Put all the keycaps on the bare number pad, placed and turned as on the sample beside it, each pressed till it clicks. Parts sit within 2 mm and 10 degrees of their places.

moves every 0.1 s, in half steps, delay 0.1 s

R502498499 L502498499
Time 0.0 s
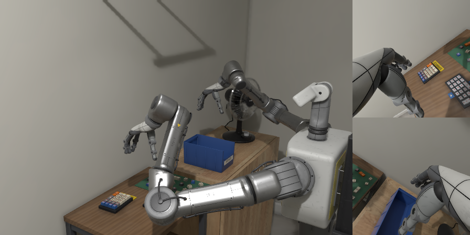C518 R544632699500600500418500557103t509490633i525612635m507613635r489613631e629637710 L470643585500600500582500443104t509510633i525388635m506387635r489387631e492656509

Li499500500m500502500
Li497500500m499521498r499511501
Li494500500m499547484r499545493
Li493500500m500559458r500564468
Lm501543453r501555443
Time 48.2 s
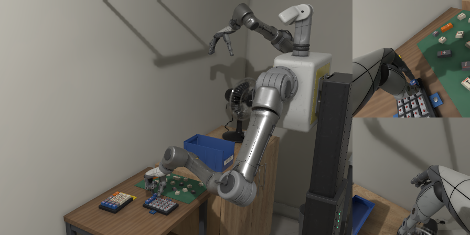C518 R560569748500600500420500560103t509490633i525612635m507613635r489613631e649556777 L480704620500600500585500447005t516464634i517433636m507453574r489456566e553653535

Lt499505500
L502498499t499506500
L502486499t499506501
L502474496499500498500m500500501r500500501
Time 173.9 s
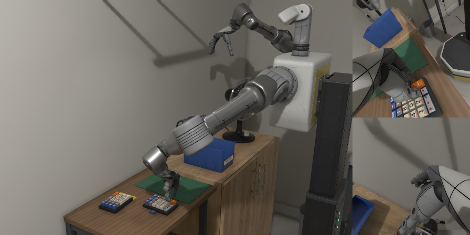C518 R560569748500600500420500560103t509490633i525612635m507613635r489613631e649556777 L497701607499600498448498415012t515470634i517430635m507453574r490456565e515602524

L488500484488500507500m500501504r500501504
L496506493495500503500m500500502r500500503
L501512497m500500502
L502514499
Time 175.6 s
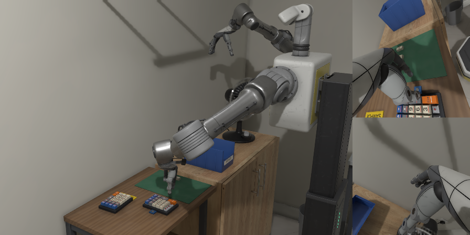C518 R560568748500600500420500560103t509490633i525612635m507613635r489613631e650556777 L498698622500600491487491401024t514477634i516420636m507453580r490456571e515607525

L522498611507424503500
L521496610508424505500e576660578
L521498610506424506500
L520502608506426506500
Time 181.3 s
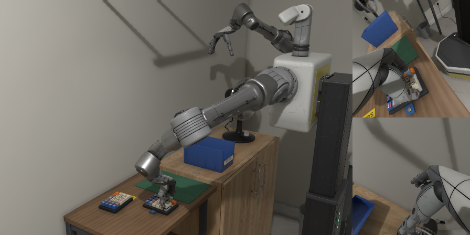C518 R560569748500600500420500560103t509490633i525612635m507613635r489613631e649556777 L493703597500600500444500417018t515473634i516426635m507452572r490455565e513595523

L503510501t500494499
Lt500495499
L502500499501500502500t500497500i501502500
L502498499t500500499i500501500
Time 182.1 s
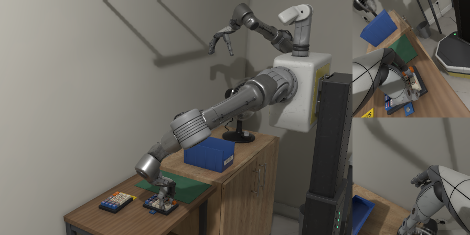C518 R560569748500600500420500560103t509490633i525612635m507613635r489613631e649556777 L493705597500600500444500417020t514475634i516425635m507452572r490455565e513597524

Lt500503500i500495500
hold
Li500494500
L504498502i499495500
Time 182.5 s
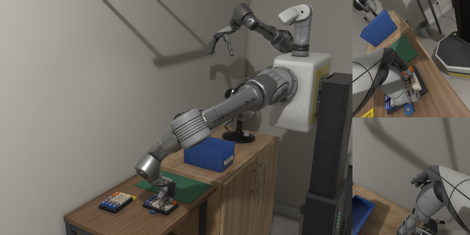C518 R560569748500600500420500560103t509490633i525612635m507613635r489613631e649556777 L493705597500600500444500417023t514477634i517423635m507452572r490455565e513597524

Li499494500
L504498502i499494501
hold
Li500500501m500500502r500500501
L502496499i500503500m500501504r500501504
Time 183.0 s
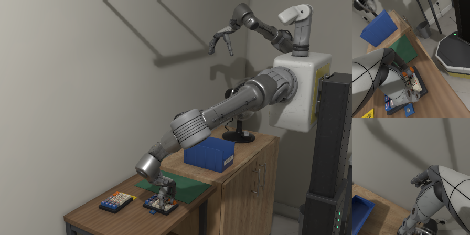C518 R560569748500600500420500560103t509490633i525612635m507613635r489613631e649556777 L493705597500600500444500417027t514478634i516417635m507452572r490455565e513597524

L502484499m500501506r500501505
L501472497498500501500
L489476483490500506500m500500503r500500503
L477488467483500511500m500500502
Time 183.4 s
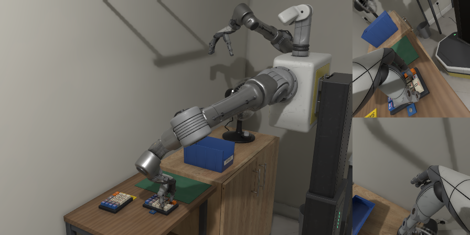C518 R560569748500600500420500560103t509490633i525612635m507613635r489613631e649556777 L493701596499600498444498417025t514478634i516420635m507453578r490456570e513595523

L483500473486500508500
L492506486
L498512497
L502516499
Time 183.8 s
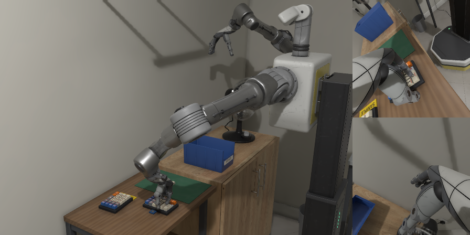C518 R560569748500600500420500560103t509490633i525612635m507613635r489613631e649556777 L489702591494599491444489418025t514478634i516420635m507453580r490456571e513592523

L504510500
hold
Li501499501
hold
hold
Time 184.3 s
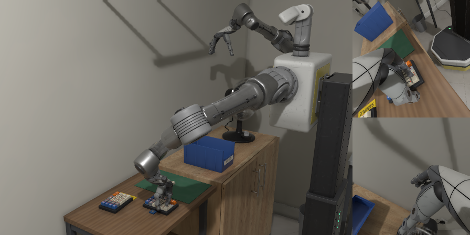C518 R560569748500600500420500560103t509490633i525612635m507613635r489613631e649556777 L489703592494599491444490418024t514478634i516422635m507453580r490456571e513593523

L502496496
L503486501t500498500i500501500
L505478523501502502500t501495500i500506500
L509476549502502499500e485498518
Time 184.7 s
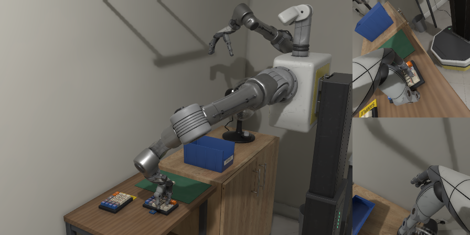C518 R560569748500600500420500560103t509490633i525612635m507613635r489613631e649556777 L489701592494599491444489418024t514477634i517421636m507453580r490456571e513592523

L514484583503504498500t501495500i500505500e475518539
L518494613503506498500t501496500i500505500e467538558
L521498626505504497500t501496500e467546568
L519498627505504497500t500499500e468546574
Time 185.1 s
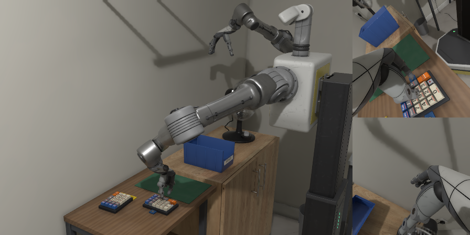C518 R560569748500600500420500560103t509490633i525612635m507613635r489613631e649556777 L492699612496600494441492419014t515471634i517428636m507453580r490456571e508596530

L521498626505504497500t500495499i500506498m500500498r500500498e470546582
L523498625505506497500t500499500i499501500m500500501r499500500
L520508619506504499500t500499500
L518520609506504499500r500500501
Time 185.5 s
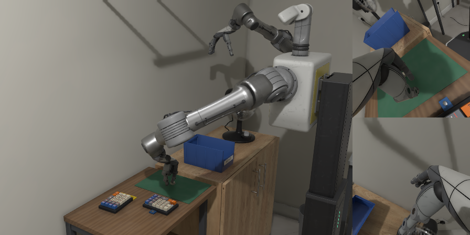C518 R560569748500600500420500560103t509490633i525612635m507613635r489613631e650555777 L496699640499600497438497421009t515468634i516432635m507454579r489456570e502606547

L514528580505504497500i500499500
L511530548
L504520518503500501500
hold
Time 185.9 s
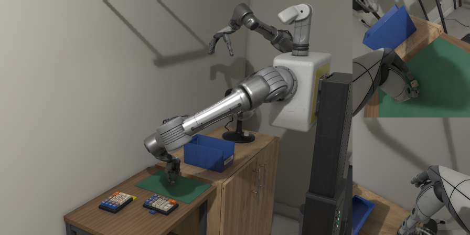C518 R560569749500600500420500560103t509490633i525612635m507613635r489613631e650556777 L498705656501600499437500423011t515469634i516430636m507453581r489456571e501615562

hold
L502498499
L503500501
L502506508500498500500
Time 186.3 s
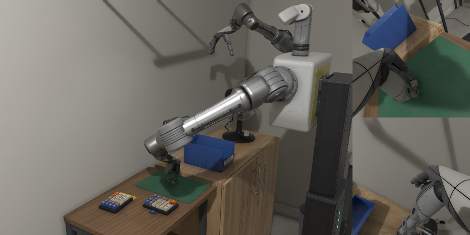C518 R560569748500600500420500560103t509490633i525612635m507613635r489613631e650555777 L498705656500600500437500423011t515469634i516430636m507453581r489456571e501616563

L504514514
L505514511
L502512503t500499500i500502500
L503508501t501496500i501506500
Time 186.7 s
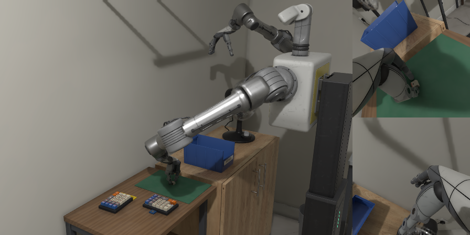C518 R560569748500600500420500560103t509490633i525612635m507613635r489613631e650556777 L499708658500600500437500422011t515469634i516430636m507453581r489456571e502618565

hold
Lt501496500i501506500
Lt500496500i500505500
Lt500499500i500502499m500500499
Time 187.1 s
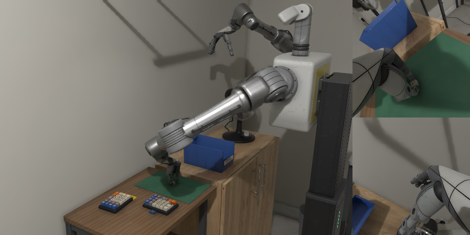C518 R560569748500600500420500560103t509490633i525612635m507613635r489613631e650556777 L499709658500600500437500422004t516465634i517436636m507453581r489456571e502619566

Lt500496499i500506498m500500497r500500498
Li501505498m500500496r500500497
Lt501494498i501506498r500500497
L501500497t500494499m500500497r500500497
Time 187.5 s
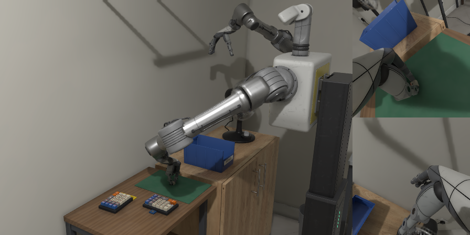C518 R560569748500600500420500560103t509490633i525612635m507613635r489613631e650556777 L499709658500600500437500422004t516465634i517437636m507453578r489456569e502619566

Li501506499m500500497r500500497
L501500497t500495499m500500497
Lm500500497r500499498
L501500497
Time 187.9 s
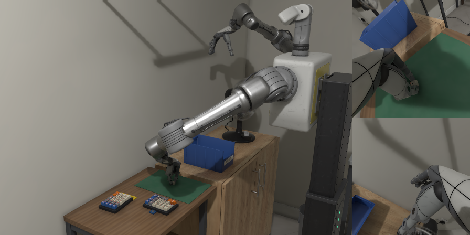C518 R560569748500600500420500560103t509490633i525612635m507613635r489613631e650556777 L499709658500600500437500422003t516465634i517437636m507453574r489456565e502619566

hold
L501492497
L501478497e492484498
L501470494501490502500
L503472486500476500500
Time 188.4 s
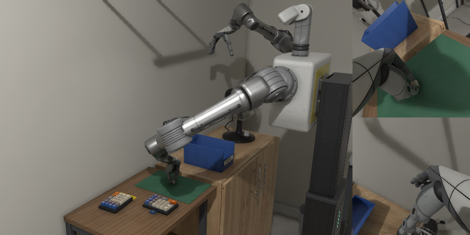C518 R560569748500600500420500560103t509490633i525612635m507613635r489613631e650556777 L499706658500600500438500421004t516465634i517437636m507453573r489455565e501617565

L501484471500454500500
L499494456501430502500
L502498447503416501500e562542398
L504498446503412501500e592578401
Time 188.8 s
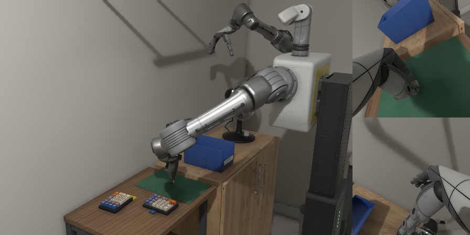C518 R560569748500600500420500560103t509490633i525612635m507613635r489613631e650556777 L498704651500600499475499403004t516465634i517437636m507453573r489455565e504615552

L502496447503412501500e612596415
L501494445501410502500
L500494446499410503500
L499492444499408503500
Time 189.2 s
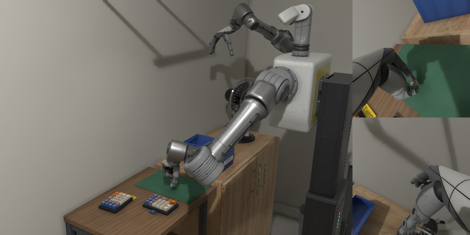C518 R560568748500600500420500560103t509490633i525612635m507613635r489613631e650556777 L498702639501600500539499408004t516465634i517437636m507453573r489455565e525632534

L499492444499408503500
L500492443498408504500
L501494445498410504500
L500494446497410502500e577562549
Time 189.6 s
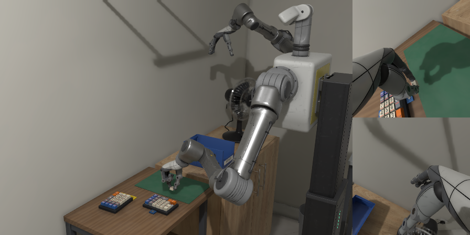C518 R560569748500600500420500560103t509490633i525612635m507613635r489613631e649556777 L498700628501600501588500453004t516465634i517437636m507453573r489455565e550650532

L500496446496410500500e563556560
L501498445496410500500e556552569
L501500445496408500500e550548577
L501502445497408499500e539542582
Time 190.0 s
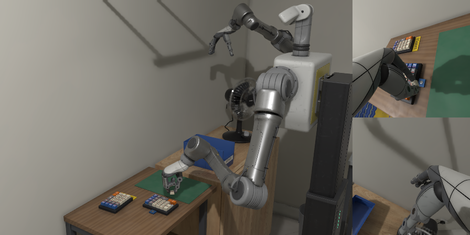C518 R560569748500600500420500560103t509490633i525612635m507613635r489613631e649556777 L497699616500600502598500518004t516465634i517437636m507453573r489455565e565662542

L501504448497412499500e527534582
L502508450496416500500e521528583
L503510458496432500500e526524585
L504510472496454498500e521516569
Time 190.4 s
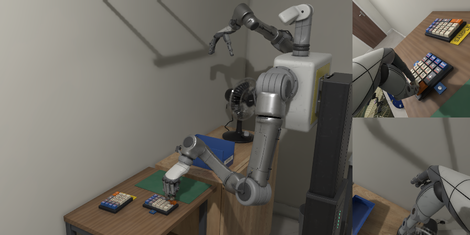C518 R560569748500600500420500560103t509490633i525612635m507613635r489613631e649556777 L497700605499600502568499573004t516465634i517437636m507453573r489455565e573669558

L504508483496474498500e509508541
hold
hold
hold
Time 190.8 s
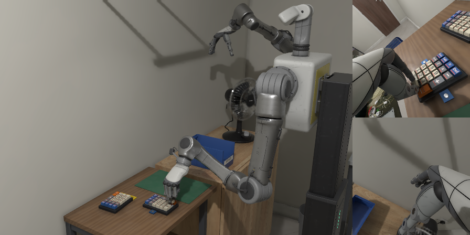C518 R560569749500600500420500560103t509490633i525612635m507613635r489613631e649556777 L497701602500600500555500583004t516465634i517437636m507453573r489455565e576671568

L497504499500508500500
L496506500500516500500
L497506499500512500500
L499506498
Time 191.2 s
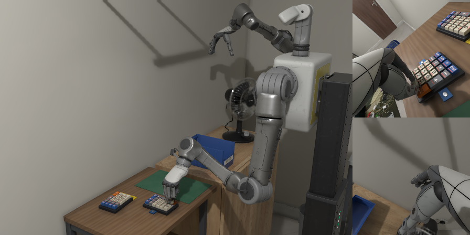C518 R560569749500600500420500560103t509490633i525612635m507613635r489613631e649556777 L497702603500600500561500579004t516465634i517437636m507453573r489455565e576671566

L501506497
Li500504499
Lt500498500i500501500
Lt500501500i500499500
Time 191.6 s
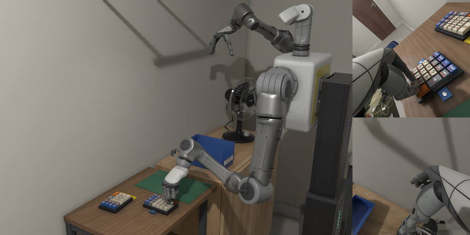C518 R561569749500600500420500560103t509490633i525612635m507613635r489613631e649556777 L496703603499600500561501579004t516465634i517437636m507453573r489455565e576671565

hold
Lt500501500i500498500
Lt500501500
Lt499503500i499495500
